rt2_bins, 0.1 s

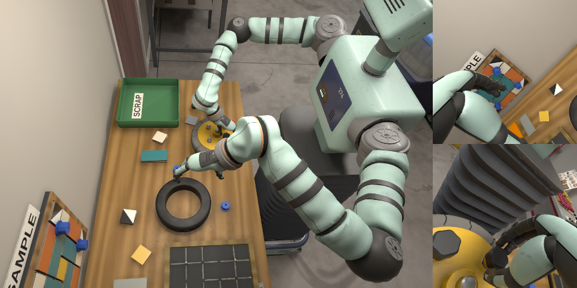R 360 -55 1008, 0 -1 -100, -89 46 0, 31, tips 13 17 104, 20 61 105, 5 61 105. L 488 278 1310, 0 0 -100, -100 0 0, 81, tips 13 10 103, 20 -89 104, 5 -89 105. Base. Camera 523 581 1898, -11 -55 -83, -99 7 9

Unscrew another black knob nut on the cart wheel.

0 128 127 128 127 128 86 156 128 128 128 128 128 128 128 128 128 128 128 128 128 128 128 0 128 128 128 128 128 128 128 128 128 128 128 128
